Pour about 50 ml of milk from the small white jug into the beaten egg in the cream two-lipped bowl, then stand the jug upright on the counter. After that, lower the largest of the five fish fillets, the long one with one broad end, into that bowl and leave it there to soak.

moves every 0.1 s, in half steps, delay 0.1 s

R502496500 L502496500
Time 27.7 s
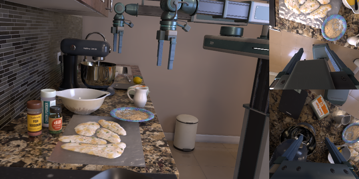C513 R474536642500600499537499407080e501473643 L529536516500600500463500593080e553473524

R506496494500502498500 L496496494500502502500
R515496487502506496500 L485496483498504506500
R528496472504512494500 L470496466497506510500
R541496457505516488500 L454496449495510514500
R548494447505520484500 L440494436495514518500
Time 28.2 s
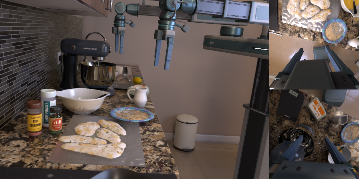C513 R479536637504600501531500405080e502473639 L524536510495600498467500594080e552473521

R552492442505524482500 L433492429495516520500
R556490440503526482500 L431488427494516522500
R559488438503524482500 L433486427494516522500
R557488438501524482500 L433484429494516522500
R554488440499524482500 L433484429494516522500
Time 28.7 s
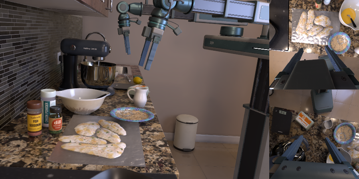C513 R493535621521598502509501400080e505473625 L505534491476597496482500598080e544473505

R556486440499524482500 L433482429496516522500
R557484438499526482500 L433480429498516522500
R554484440497524482500 L435478429498516522500
R550482443497522482500 L433476429498516522500
R541484457497518486500 L437476433499514520500
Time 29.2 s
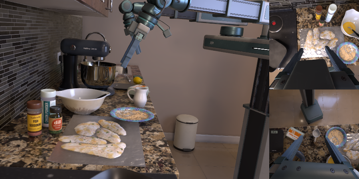C513 R508532604537593495486500401080e509473614 L486530471457590499497500600080e536473486

R528488470497512492500 L442476438499512520500
R517492483498506496500 L455478451501510516500
L468482468501508512500
L483488483
L496492496500502502500
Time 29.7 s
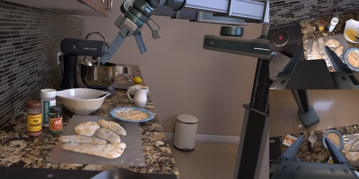C513 R513530598542590491478500402080e511473611 L473526458445583504507500600080e529473469

hold
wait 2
L502496500
hold
R502504502e496508500 L502502502e498508500
R502514502e496518500 L502514502e500518502
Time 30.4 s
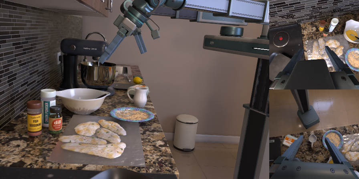C513 R513530598542590491478500402080e511473611 L472526457445583505508500600080e529473468

R502528500e496532500 L502526502e500532500
R502538500e498540498 L502538500e498540500
R502548500e502544498 L502546500e494544500
R502552502e504544498 L502552500e492544499
R502552502e504544498 L502550502e492544501
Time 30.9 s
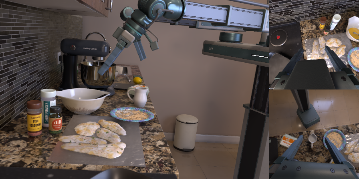C513 R512540598541591491478500402080e512482611 L472536457445584505508500600080e528482468

R502552502e500544500 L502548502500500504500e496544502
R502548500e498542500 L502546502e498542500
R502548500e496544500 L502546500e498544500
R502550500e498544500 L502548500e498544500
R502548502e498544500 L502546500e498544500
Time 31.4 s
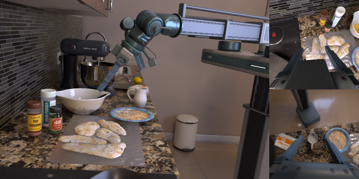C513 R513553598541591491478500402080e512495611 L472549457446584504508500600080e528495468

R502548502e498544500 L502546502e498544500
R502548502e496544500 L502546502e498544500
R502548500e498542500 L502546500e498542500
R502550500e498544500 L502548500e498544500
R502548500e498544500 L502546500e498544500
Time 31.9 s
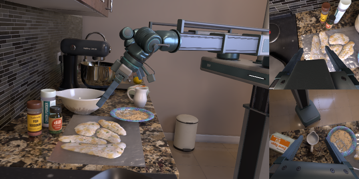C513 R513566598541591491478500402080e512507611 L472561457446584504508500600080e528507468

R502542502e494544500 L502540502e502544500
R502530502e490538501 L502528502e506538500
R500516502e492522499 L502514500e504522498
hold
hold
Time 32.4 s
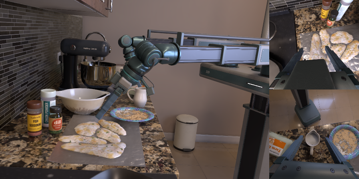C513 R512574598542590491478500402080e511517611 L472570457444583505508500600080e529517468

hold
R502496500
hold
R504496500
R506496502
R508496505500502500500
R508496507
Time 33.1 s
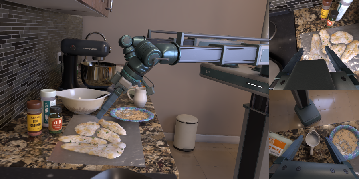C513 R513574598542590491478500402080e512517611 L472570457444583505508500600080e529517468

R508496505
hold
hold
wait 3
R502506502e498510500 L502504502e500510500
R502522502e498526500 L502520502e500526500
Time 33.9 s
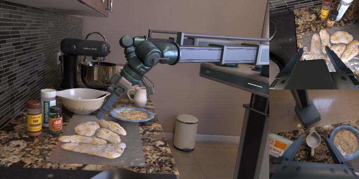C513 R514574599542590490478500403080e513517612 L472570457444583505508500600080e529517468

R502538500e500538500 L502536500e498538500
R500544500e500544498 L502544500e496544500
R502542500e498544500 L502542500e498544500
R502532502e496536500 L502530502e500536500
Re498518500 L502512502e500518500
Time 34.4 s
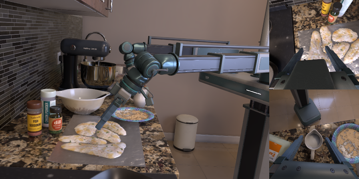C513 R514584599542590490478500403080e513527612 L472580457445583505508500600080e529527468

Le500504500
hold
R502498500 L502496500
R502498500
R502496500500500500460
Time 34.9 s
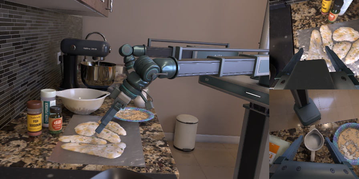C513 R514586599542590490478500403080e513529612 L472582458445583505508500600080e529529468

R502496502500500500460
R502496502500500500460
hold
R502496500500500500460
R502496500500500500460
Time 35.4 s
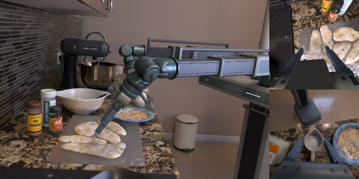C513 R514586599542590490478500403063e513529612 L472582457444583505508500600080e529529468

R502496500500500500490
R502496500500500500490
R502496500500500500490
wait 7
R502488500e498492500 L502488500e498492500
R502474500e498478500 L502474500e498478500
R502458502e496464500 L502458502e500464500
R502444502e490458501 L502444502e504458500
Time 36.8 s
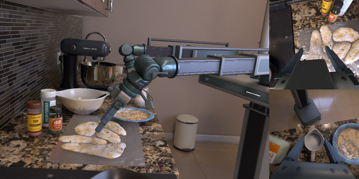C513 R514584599542590491478500403062e513527612 L472580457445583505508500600080e529527468

R502436502e486456501 L502436502e508456501
R500438500e490456501 L502440500e506456498
R500440500e494456500 L502442500e502456500
R502442500e496456500 L502444500e500456500
R502444500e498456500 L502444502e500456500
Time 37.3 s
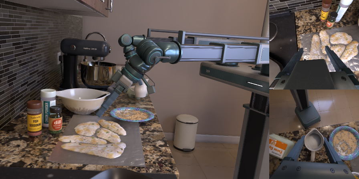C513 R514571599544589490478500403062e511515612 L472567457443582505508500600080e530515468

R502448502e502456500 L502450502e496456500
R502460502e506462498 L502462502e492462499
L502480500
R502492500
L502498500
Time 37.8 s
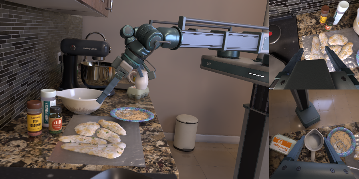C513 R514561599542590490478500403062e513505612 L472557458445583505508500600080e529505468

hold
hold
R496492498500504500500
R488492493498508498500
R477490486498514496500
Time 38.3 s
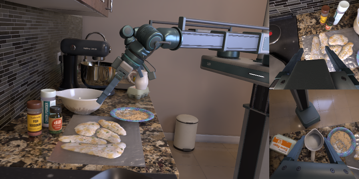C513 R513562599543590490476500403062e512505612 L472557457444583505508500600080e529505468

R465486479498520494500
R454484471497526492500
R446484466497530492500
R440484464497534492500
R435484461494534494500
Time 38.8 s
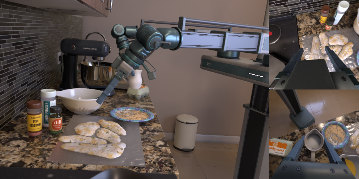C513 R503559592546586479457500410062e499505612 L472557457444583505508500600080e529505468

R429486459494534496500
R425488455496534496500
R421490454498534498500
R421494454500532500500
R421496456500528502500
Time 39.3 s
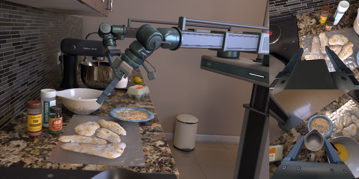C513 R482557580541583461430500428062e482505610 L472557457444583505508500600080e529505468

R421496456500526502500
R425496461502526502500
R427496461502524502500
R428496463502522502500
R432498467504520502500
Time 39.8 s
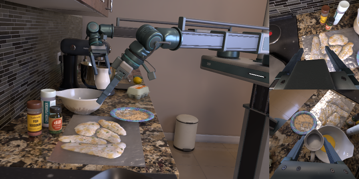C513 R460558568529583453415500448062e468505604 L472557457444583505508500600080e529505468

R448510476514514507500
R463522487523508514500
R478524496529504516500
R486520503531502514500
R492516503533502514500
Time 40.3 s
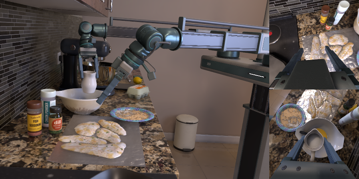C513 R447563562517592464409500458062e462505593 L472558457444583505508500600080e529505468

R494512504533502516500
R496506504533502516500
R498500506531500514500
R498496504527500512500
R500492504523500510500
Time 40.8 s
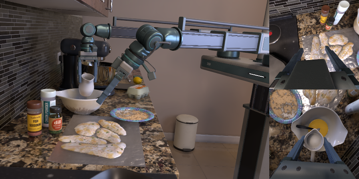C513 R445568563503600493409500459062e467505577 L472557457444583505508500600080e529505468

R500490502516500507500
R502490502510500505500
R502490502506500502500
hold
hold
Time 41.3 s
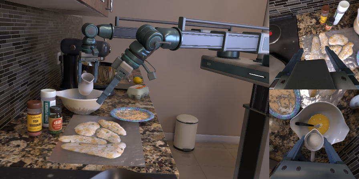C513 R444568563497600507409500460062e470505570 L472557457444583505508500600080e529505468

hold
hold
hold
hold
hold
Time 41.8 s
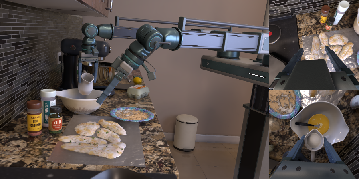C513 R444568563497600507409500460062e470505570 L472557457444583505508500600080e529505468

hold
hold
R502492500
hold
hold
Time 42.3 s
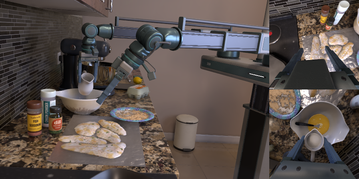C513 R444568563497600507409500460062e470505570 L472557457444583505508500600080e529505468

hold
hold
hold
hold
hold
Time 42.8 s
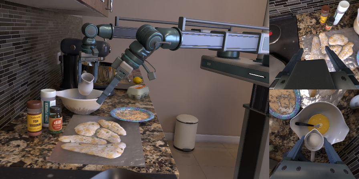C513 R444568563497600507409500460062e470505570 L472557457444583505508500600080e529505468

hold
hold
hold
hold
hold
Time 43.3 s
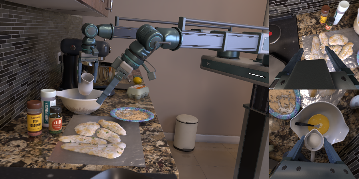C513 R444568563497600507409500460062e470505570 L472557457444583505508500600080e529505468

hold
hold
hold
hold
hold
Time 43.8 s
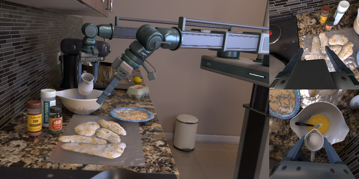C513 R444568563497600507409500460062e470505570 L472557457444583505508500600080e529505468

hold
hold
hold
hold
hold
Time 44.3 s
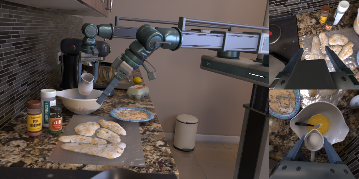C513 R444568563497600507409500460062e470505570 L472557457444583505508500600080e529505468

hold
hold
hold
hold
hold
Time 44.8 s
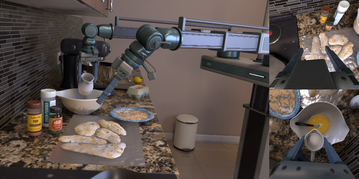C513 R444568563497600507409500460062e470505570 L472557457444583505508500600080e529505468

hold
hold
hold
hold
hold
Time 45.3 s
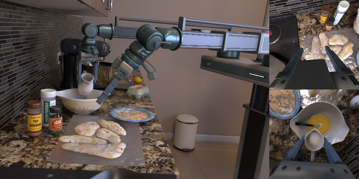C513 R444568563497600507409500460062e470505570 L472557457444583505508500600080e529505468

hold
hold
hold
hold
hold
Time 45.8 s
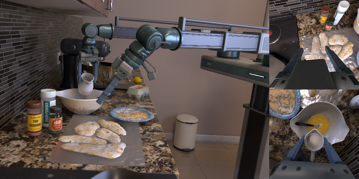C513 R444568563497600507409500460062e470505570 L472557457444583505508500600080e529505468

hold
hold
hold
hold
hold
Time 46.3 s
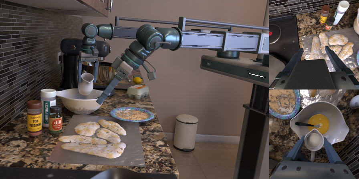C513 R444568563497600507409500460062e470505570 L472557457444583505508500600080e529505468

hold
hold
hold
hold
hold
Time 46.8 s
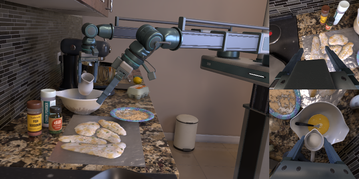C513 R444568563497600507409500460062e470505570 L472557457444583505508500600080e529505468

hold
hold
hold
hold
hold
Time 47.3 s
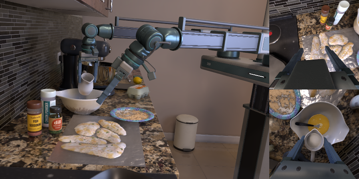C513 R444568563497600507409500460062e470505570 L472557457444583505508500600080e529505468

hold
hold
hold
hold
hold
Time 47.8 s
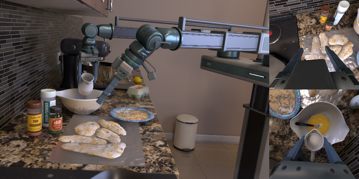C513 R444568563497600507409500460062e470505570 L472557457444583505508500600080e529505468

hold
hold
hold
hold
hold
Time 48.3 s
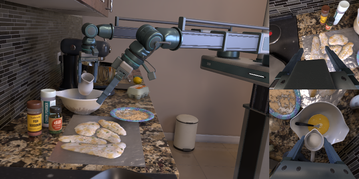C513 R444568563497600507409500460062e470505570 L472557457444583505508500600080e529505468

hold
hold
hold
hold
hold
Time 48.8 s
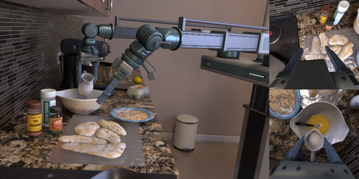C513 R444568563497600507409500460062e470505570 L472557457444583505508500600080e529505468

hold
hold
hold
hold
hold
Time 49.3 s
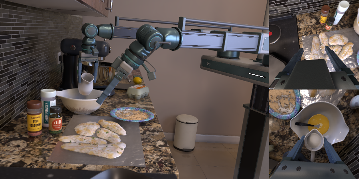C513 R444568563497600507409500460062e470505570 L472557457444583505508500600080e529505468

hold
hold
hold
hold
hold
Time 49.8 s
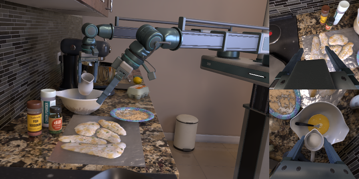C513 R444568563497600507409500460062e470505570 L472557457444583505508500600080e529505468

hold
hold
hold
hold
hold
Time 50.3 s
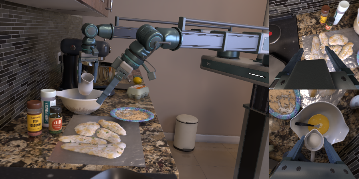C513 R444568563497600507409500460062e470505570 L472557457444583505508500600080e529505468

hold
hold
hold
hold
hold
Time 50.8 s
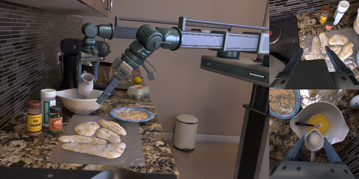C513 R444568563497600507409500460062e470505570 L472557457444583505508500600080e529505468

hold
hold
hold
hold
hold
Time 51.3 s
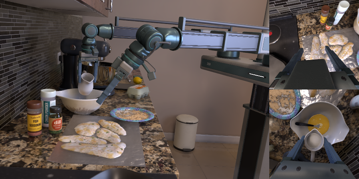C513 R444568563497600507409500460062e470505570 L472557457444583505508500600080e529505468

hold
hold
hold
hold
hold
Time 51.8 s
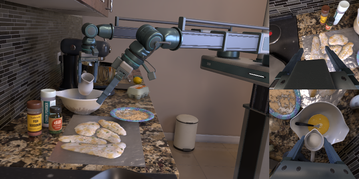C513 R444568563497600507409500460062e470505570 L472557457444583505508500600080e529505468

hold
hold
hold
hold
hold
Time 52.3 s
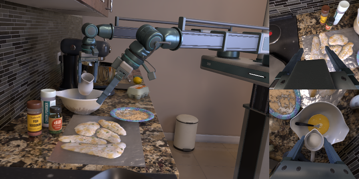C513 R444568563497600507409500460062e470505570 L472557457444583505508500600080e529505468

hold
hold
hold
hold
hold
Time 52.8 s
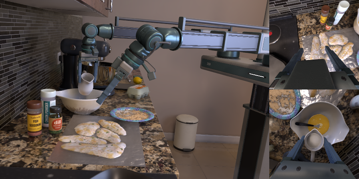C513 R444568563497600507409500460062e470505570 L472557457444583505508500600080e529505468

hold
hold
hold
hold
hold
